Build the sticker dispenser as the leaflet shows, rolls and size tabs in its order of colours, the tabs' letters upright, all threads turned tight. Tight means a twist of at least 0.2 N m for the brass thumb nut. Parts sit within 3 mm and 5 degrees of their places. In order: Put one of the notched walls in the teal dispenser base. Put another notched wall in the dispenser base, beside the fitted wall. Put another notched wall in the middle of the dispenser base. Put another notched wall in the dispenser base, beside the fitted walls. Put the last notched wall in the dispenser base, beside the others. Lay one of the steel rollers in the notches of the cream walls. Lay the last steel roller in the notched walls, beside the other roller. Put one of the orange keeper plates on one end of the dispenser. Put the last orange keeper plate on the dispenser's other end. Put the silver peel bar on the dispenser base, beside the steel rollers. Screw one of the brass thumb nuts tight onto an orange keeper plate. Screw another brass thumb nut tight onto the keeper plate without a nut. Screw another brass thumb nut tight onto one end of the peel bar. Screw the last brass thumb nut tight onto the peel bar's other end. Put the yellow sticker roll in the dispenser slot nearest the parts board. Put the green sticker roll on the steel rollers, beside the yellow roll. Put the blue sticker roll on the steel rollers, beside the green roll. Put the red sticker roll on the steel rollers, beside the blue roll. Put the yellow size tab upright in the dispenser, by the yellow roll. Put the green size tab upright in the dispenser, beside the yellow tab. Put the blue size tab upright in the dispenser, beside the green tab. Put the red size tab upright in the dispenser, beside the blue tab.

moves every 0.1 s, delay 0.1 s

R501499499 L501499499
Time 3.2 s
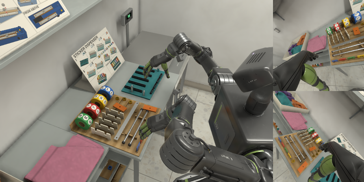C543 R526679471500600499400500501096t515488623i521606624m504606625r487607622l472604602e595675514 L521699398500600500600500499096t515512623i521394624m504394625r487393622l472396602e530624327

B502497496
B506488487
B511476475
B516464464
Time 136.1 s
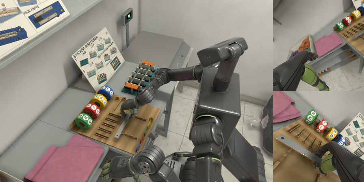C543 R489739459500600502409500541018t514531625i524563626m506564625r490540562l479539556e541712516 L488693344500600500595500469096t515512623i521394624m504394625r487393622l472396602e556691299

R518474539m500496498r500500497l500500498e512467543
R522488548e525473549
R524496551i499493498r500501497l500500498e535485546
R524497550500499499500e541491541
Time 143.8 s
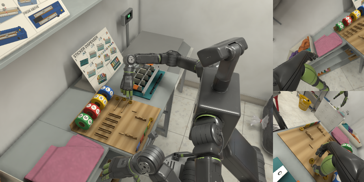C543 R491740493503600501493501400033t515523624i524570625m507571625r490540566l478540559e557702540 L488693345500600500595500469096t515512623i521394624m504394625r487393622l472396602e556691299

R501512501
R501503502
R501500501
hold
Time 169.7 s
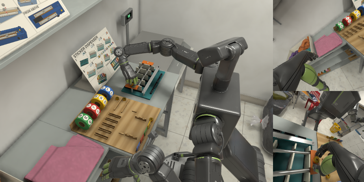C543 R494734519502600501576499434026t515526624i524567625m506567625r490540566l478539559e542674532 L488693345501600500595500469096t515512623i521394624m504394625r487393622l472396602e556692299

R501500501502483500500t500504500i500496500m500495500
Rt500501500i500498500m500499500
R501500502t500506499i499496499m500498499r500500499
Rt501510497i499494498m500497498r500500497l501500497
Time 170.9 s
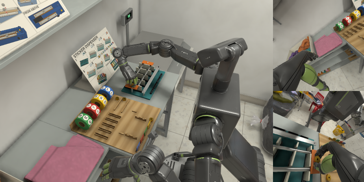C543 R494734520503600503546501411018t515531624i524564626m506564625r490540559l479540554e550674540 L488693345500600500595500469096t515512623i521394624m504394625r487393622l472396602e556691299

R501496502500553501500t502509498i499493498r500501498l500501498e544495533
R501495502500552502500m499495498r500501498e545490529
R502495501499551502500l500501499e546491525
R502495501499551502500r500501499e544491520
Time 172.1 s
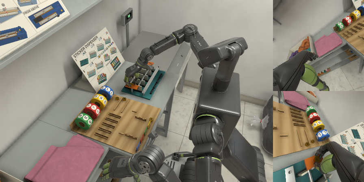C543 R494734520503600502401503486017t515532624i524565625m505563625r490542556l478542551e582662556 L488693345500600500595500469096t515512623i521394624m504394625r487393622l472396602e556692299

R502498499500537500500
R502498499500540500500
R501499499500544500500e471495488
R501500499500550500500
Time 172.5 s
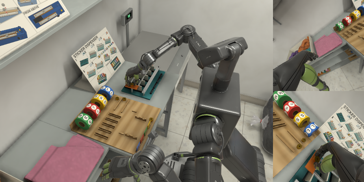C543 R494734520502600502407502537017t515532624i524565625m505563625r490542556l478542551e574662553 L488693345500600500595500469096t515512623i521394624m504394625r487393622l472396602e556692299

R501500499501552500500e456495477
R501500499501553499500
R500501499500552499500e459500472
R500501500500550499500t503509497m501497499r500501500
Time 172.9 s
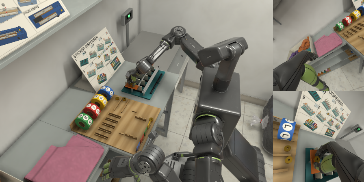C543 R493733520501600501469499595016t514532624i524564625m505562624r490542556l478542551e556661543 L488693345500600500595500469096t515512623i521394624m504394625r487393622l472396602e556692299

R501501500500541499500
R501501500500531499500t503507498i499495499m500498500
R501501500500517499500t501502500i500498500m499499500r500499500
R501501500500504499500t500499500i500501500m499501500
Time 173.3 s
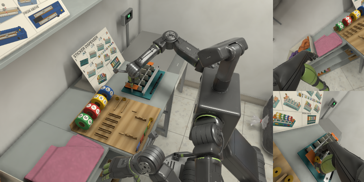C543 R493733520500600502515498599017t514531624i524564625m506563625r490543556l478542551e548663536 L488693345500600500595500469096t515512623i521394624m504394625r487393622l472396602e556692299

R502500501500489498500t500497500i500503500m500503500
R502499501500475499500t500495500i500505500m500505500e512493510
R502498500499461499500i500504500
R502496500499451499500t500496500i500501500r500500501l500499501e533493525
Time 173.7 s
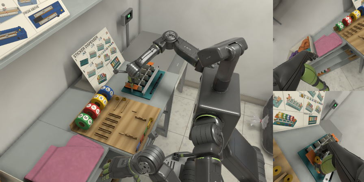C543 R493733520502600502489498599025t514527624i524568625m505567625r490542556l478542551e553661541 L488693345500600500595500469096t515512623i521394624m504394625r487393622l472396602e556691299

R503496501500446500500t501498500i500501500m501501500r500498503l500500503e541494527
R503495501500445501500m501501500r500499506l500499504e546498527
R502496500499446500500r500499504l501498506e545504524
R501497501499449500500r500500503e540506519
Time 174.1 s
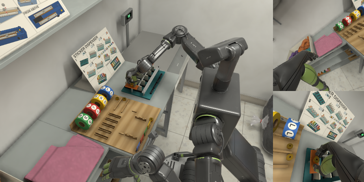C543 R494732520502600502420501560029t514525624i524569625m506568625r490541560l478541555e572661552 L488693345500600500595500469096t515512623i521394624m504394625r487393622l472396602e556692299

R501498502500455501500r500500502l500500502e531502512
R500498502499461501500r500500502l500500502
R500499501499464500500r500500502
R499499502499467500500r500500502
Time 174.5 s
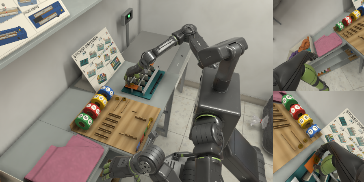C543 R494732520503600503400503497029t514525624i524569625m506569625r490540563l478540559e582662556 L488693345500600500595500469096t515512623i521394624m504394625r487393622l472396602e556692299

R499499502500468500500r500500502l501499501
R499499502500469501500
R500500502500468500500
R500499502500465500500
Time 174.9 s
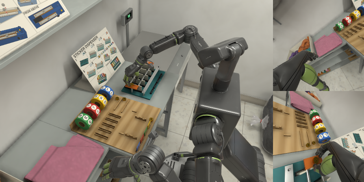C543 R494732520503600503413503450029t514525624i524569625m506569625r490540565l479539560e581666556 L488693345500600500595500469096t515512623i521394624m504394625r487393622l472396602e556692299

R500499500500462500500
R500500500500457500500
R500500500500451500500
R500501500500447499500e456508479
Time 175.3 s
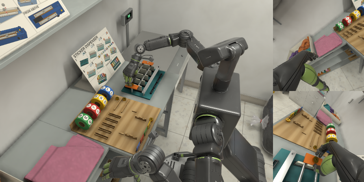C543 R494732520502600502459503409029t514525624i524569625m506569625r490540566l479539560e570673553 L488693345500600500595500469096t515512623i521394624m504394625r487393622l472396602e556692299

R500502499500445499500
R500503499500445500500e453503468
R501505500501445500500
R500503500502451499500t500504500i500495500m500496500
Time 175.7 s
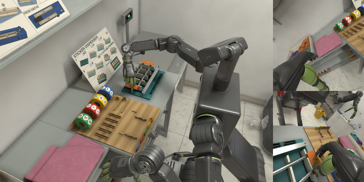C543 R494733520502600501548500413029t515525624i524569625m506569625r490540566l479539560e550675540 L488693345500600500595500469096t515512623i521394624m504394625r487393622l472396602e556692299

R500503500501462499500
R501502501501476499500t500504500i500495500m500496500
R501500502502489500500t500504500i500495500m500496500
R501499502i500499500m500496500
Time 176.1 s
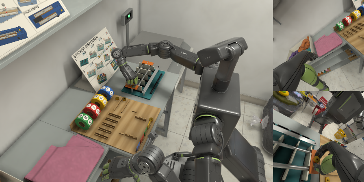C543 R493734520503600502578499438020t515529624i524565626m506564625r490540566l479539560e543676532 L488693345500600500595500469096t515512623i521394624m504394625r487393622l472396602e556692299

Rt500504500m500496500
Rt501502499i499497499m500499499l500500499
Rt501507498i499494498m500498498r500500498l500500498
Rm500497498r500500497l500500497
R501500502i499494499m500496499l501500497
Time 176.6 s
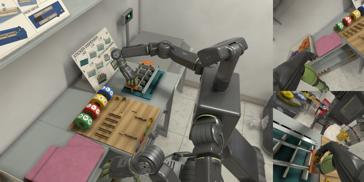C543 R493734520503600503579500438018t515531624i524564625m506563625r491540564l479539558e543676532 L488693345500600500595500469096t515512623i521394624m504394625r487393622l472396602e556692299

Rr500500497e499497499
Rt501507499i499494499m500495499r499500497l501501497
Rt501508498i499493498m500495498
Rt501510498r500500497l500500498
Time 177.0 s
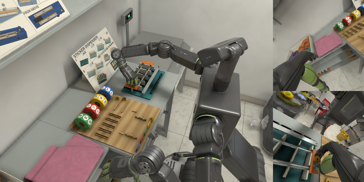C543 R493734520503600503578500438017t515531624i524563626m506563625r490540561l479539555e542675532 L488693344500600500595500469096t515512623i521394624m504394625r487393622l472396602e556692299

R501499502500502500500t501510497m500495498r500501497l500500498
R501499502500510500500l500500498
R501498502500521500500r500501498l500501498
R501497502500534501500
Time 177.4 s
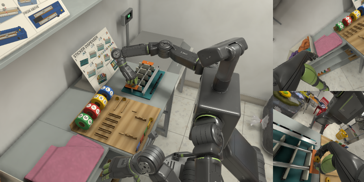C543 R494734520503600503571500430017t514532624i524563626m506563625r490541558l479540553e545676535 L488693345500600500595500469096t515512623i521394624m504394625r487393622l472396602e556692299

R501497502500544501500e532497530 Le500501500
R501496502500549501500t503508498i498492498m500494498r499501499l500501499
R501496502500550501500e544495531
R501496502499550502500e545493528
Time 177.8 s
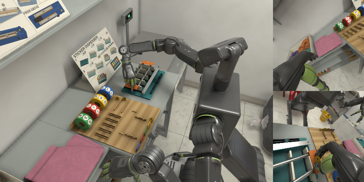C543 R494734520503600503504503400017t514532624i524564626m506564625r490542556l478541551e560674548 L488693345500600500595500469096t515512623i521394624m504394625r487393622l472396602e556692299

R501496502499549502500e543492523
R502496502499548501500e540491518
R501496501499547502500e535487513
R501496501499542502500e527483508
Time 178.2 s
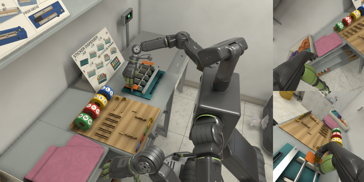C543 R494734520503600503437504422017t515532624i524564626m506563625r490542556l478541551e577670555 L488693345500600500595500469096t515512623i521394624m504394625r487393622l472396602e556692299

R501496501499536502500
R501497500500533501500
R501497500500530501500
R502497500499524501500
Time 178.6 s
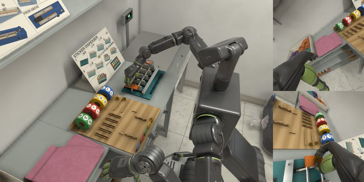C543 R494734520502600503407503463017t515532624i524564626m506563625r490542556l478541551e582664556 L488693345500600500595500469096t515512623i521394624m504394625r487393622l472396602e556692299

R501497500499515500500
R501497500500506500500
hold
hold
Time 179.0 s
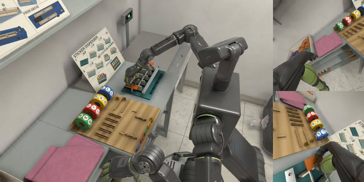C543 R494734520502600502403503476017t515532624i524564626m506563625r490542556l478541551e582662556 L488693345500600500595500469096t515512623i521394624m504394625r487393622l472396602e556692299

R501497501500506500500
R501498501500513500500t502516495i498488496m499491496r500501500
R502498501500520500500t503525490i497483494m499486493
R502498501500526500500t503526489
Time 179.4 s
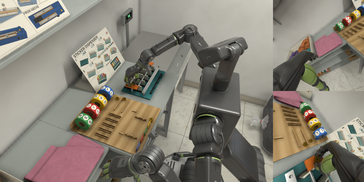C543 R494734520503600502400503494015t515533624i524563626m506562625r490543556l478541551e582662556 L488693345500600500595500469096t515512623i521394624m504394625r487393622l472396602e556692299

R502499501500528500500t503526489i497481493m500485493
R502499501500528500500m500486494
R502499501500529500500
R502499501500528500500t505525490
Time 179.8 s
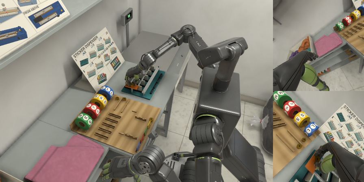C543 R494734520502600502405501531014t513533623i526562626m506562625r490543556l478541551e576662554 L488693345500600500595500469096t515512623i521394624m504394625r487393622l472396602e556692299

R502500501500523500500
R502500501500516499500e486496493
R503499502500509499500
Rt508526489m499485493
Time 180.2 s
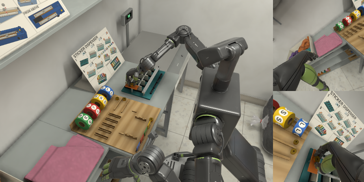C543 R494734520502600502418500558013t512533623i527561626m506562625r490543556l478541551e570661551 L488693345500600500595500469096t515512623i521394624m504394625r487393622l472396602e556692299

hold
hold
R502500501500507500500t509531486i494480492m499483492
R502500501500514500500t509532485i494479491m499482491
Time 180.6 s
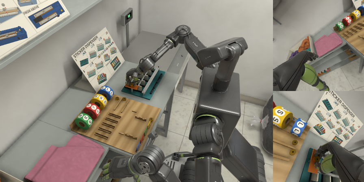C543 R494734520501600502422500562013t513533624i527561626m506562625r490543556l478541551e569661551 L488693345500600500595500469096t515512623i521394624m504394625r487393622l472396602e556692299

R503501501500521499500
R503501501500527499500e478497487
R503501500500529499500t510532485i492480491
R503501501500529499500t511532485
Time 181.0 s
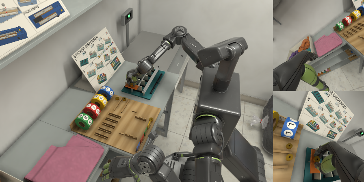C543 R494734520501600502449499586013t511534623i528560625m508562625r490543556l478541551e561660546 L488693344500600500595500469096t515512623i521394624m504394625r487393622l472396602e556692299

R503501501500524499500
R503501499499516499500t513533485
R502501499499509500500t513533484m498487493
hold
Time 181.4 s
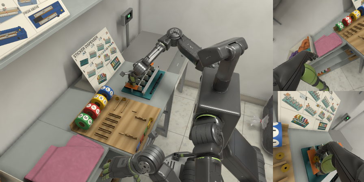C543 R494734520501600502473498596011t511534623i524563626m507557623r490543556l478541551e556661542 L488693345500600500595500469096t515512623i521394624m504394625r487393622l472396602e556692299

Rt514533484i496476490m499490495
hold
hold
R497500499500500500500t511530485i502475490m499496498
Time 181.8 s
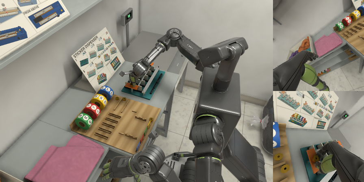C543 R496734520502600502474498596006t515536623i517564626m506550619r490543556l478541551e556661542 L488693345500600500595500469096t515512623i521394624m504394625r487393622l472396602e556692299

Rt509529486m500501502
Rt507522490i503478492m500501501
Rt502508498i500493498
Rt500499500i497501500m500500499
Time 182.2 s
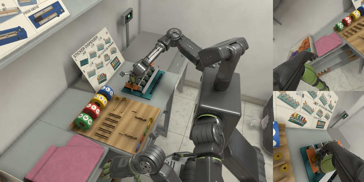C543 R496734520502600503474498597006t515536623i521564626m505550621r490543556l478541551e555661542 L488692345500600500595500469096t515512623i521394624m504394625r487393622l472396602e556692299

Rt500497500i496503500m500503499
R497500500t501495500i498504500m500505500
Rt502488501i501510500m501518504r500499502l500500503
Rt501488501i504510499m501523506r500498506l500499503
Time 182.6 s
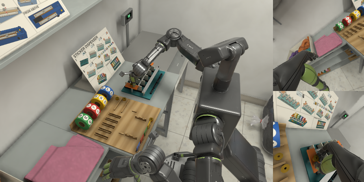C543 R495734520502600503474498596013t514532623i517568626m505552619r490543556l478541551e555661542 L488693345500600500595500469096t515512623i521394624m504394625r487393622l472396602e556692299

Rt500492501i505509499m502527507r500499504l501498506
Rt500498500i504500499m501514503
Ri503495500m500500501r500500502l500500503
Rm500494500l500500502
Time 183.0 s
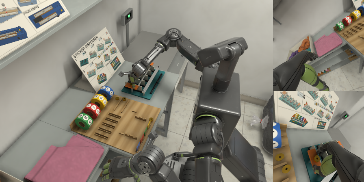C543 R494734520502600502473498596038t515522624i523575625m507577625r490541561l478539557e555661542 L488693345500600500595500469096t515512623i521394624m504394625r487393622l472396602e556692299

Rr500500502
Rt500500501r500500502
Rr500500502l501500501
Rr500500502
hold
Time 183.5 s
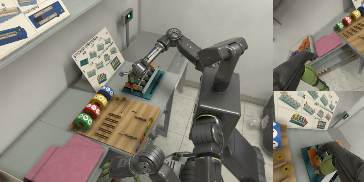C543 R494734520502600502473498596034t515522625i524572625m507571625r490541565l479539559e555661542 L488693345500600500595500469096t515512623i521394624m504394625r487393622l472396602e556692299

Rr500499501
Rr500499501
hold
R501499501500498500500t500502500e501496500
R499497501500490500500t500506499i500498500m500497499r500500499e507495504
R497495501499479501500t500501500m500498500r500500501
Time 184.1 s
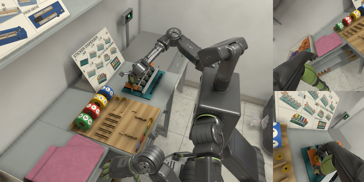C543 R494733520502600502463499593029t515526624i524571625m507570625r490540566l479539559e556660543 L488693345500600500595500469096t515512623i521394624m504394625r487393622l472396602e556692299

R499496501499465500500t500504499m500498500r500500499e527498518
R502496501500455500500t500498500r500500501e536498522
R502498501500450500500e540502522
R502499500500451500500t500503500i500495500m500495500
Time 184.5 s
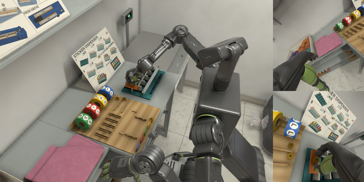C543 R494733520503600502413501549029t515525624i524569625m507569625r490540566l479539559e570660551 L488693345500600500595500469096t515512623i521394624m504394625r487393622l472396602e556692299

R502501500500460501500i500490500
R501503501499472501500i500496500m500495500
R500503501499485501500t500503500i500501500m499500500
Rt500503501m500501500
